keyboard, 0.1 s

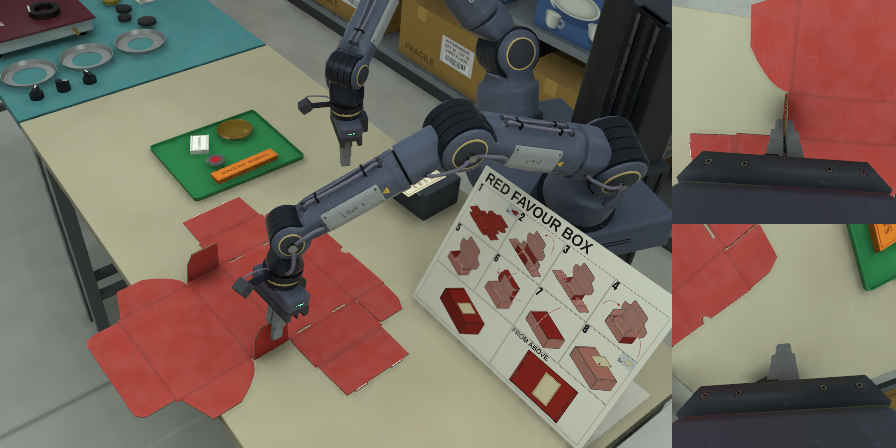R 33 939 1267, 0 100 0, -20 0 98, 0. L -98 1003 834, -14 98 -11, -62 1 78, 2. Base. Camera 1052, 1 67 75, 100 -1 0

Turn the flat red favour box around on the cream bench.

L> a3 r1 w11 e5 x2
